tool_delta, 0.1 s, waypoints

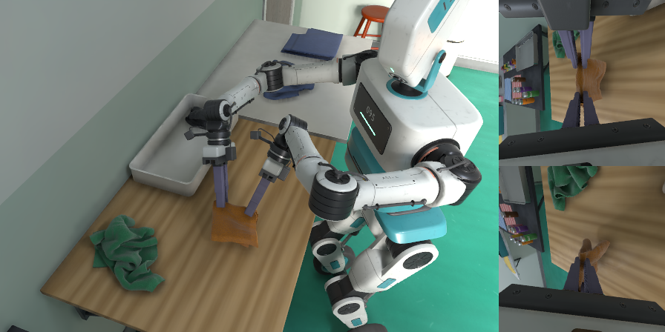R -53 853 712, 7 81 -59, 34 53 77, 11. L 27 853 685, -41 80 -43, 19 54 82, 8. Base. Camera 1788, 2 70 71, 100 -3 0

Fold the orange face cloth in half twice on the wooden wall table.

R500497498501500500496 L500498499501500500497 B500500500
